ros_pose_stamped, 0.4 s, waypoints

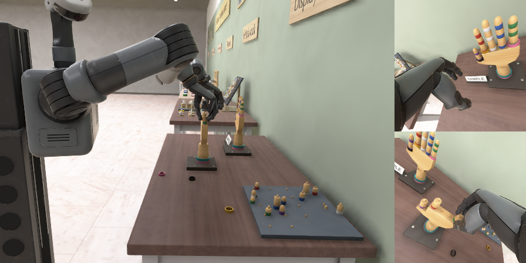R 528 92 953, -1 1 -100, 97 -23 -2, 15, tips 17 31 124, 25 63 125, 6 62 124, -14 42 56. L 661 395 944, 0 -1 -100, -93 -38 0, 65, tips 17 -6 123, 27 -87 124, 6 -87 125, -16 -88 121. Base. Camera 223 -974 1156, 24 94 -23, 97 -25 3
right_pose: {position: {x: 0.5284, y: 0.0916, z: 0.9532}, orientation: {x: -0.783, y: -0.622, z: 0.002, w: 0.009}}
right_gripper: {position: 0.0155}
right_thumb: {thumb_x: 0.0171, thumb_y: 0.0307, thumb_z: 0.1238}
right_index: {index_x: 0.0249, index_y: 0.0630, index_z: 0.1251}
right_middle: {middle_x: 0.0056, middle_y: 0.0624, middle_z: 0.1245}
right_ring: {ring_x: -0.0135, ring_y: 0.0423, ring_z: 0.0562}
left_pose: {position: {x: 0.6607, y: 0.3947, z: 0.9442}, orientation: {x: 0.829, y: -0.559, z: 0.001, w: 0.003}}
left_gripper: {position: 0.0647}
left_thumb: {thumb_x: 0.0166, thumb_y: -0.0062, thumb_z: 0.1233}
left_index: {index_x: 0.0273, index_y: -0.0873, index_z: 0.1245}
left_middle: {middle_x: 0.0056, middle_y: -0.0875, middle_z: 0.1246}
left_ring: {ring_x: -0.0162, ring_y: -0.0877, ring_z: 0.1211}
base: {forward: 0.0000, left: 0.0000, turn_left: 0.000}

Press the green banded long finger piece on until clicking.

right_pose: {position: {x: 0.5321, y: 0.0900, z: 0.9764}, orientation: {x: -0.783, y: -0.622, z: 0.003, w: 0.005}}
right_gripper: {position: 0.0214}
right_thumb: {thumb_x: 0.0171, thumb_y: 0.0278, thumb_z: 0.1238}
right_index: {index_x: 0.0249, index_y: 0.0659, index_z: 0.1251}
right_middle: {middle_x: 0.0056, middle_y: 0.0654, middle_z: 0.1244}
right_ring: {ring_x: -0.0134, ring_y: 0.0404, ring_z: 0.0652}
left_pose: {position: {x: 0.6607, y: 0.3946, z: 0.9442}, orientation: {x: 0.829, y: -0.559, z: 0.001, w: 0.003}}
left_gripper: {position: 0.0644}
left_thumb: {thumb_x: 0.0166, thumb_y: -0.0064, thumb_z: 0.1234}
left_index: {index_x: 0.0273, index_y: -0.0871, index_z: 0.1245}
left_middle: {middle_x: 0.0056, middle_y: -0.0876, middle_z: 0.1246}
left_ring: {ring_x: -0.0163, ring_y: -0.0874, ring_z: 0.1211}
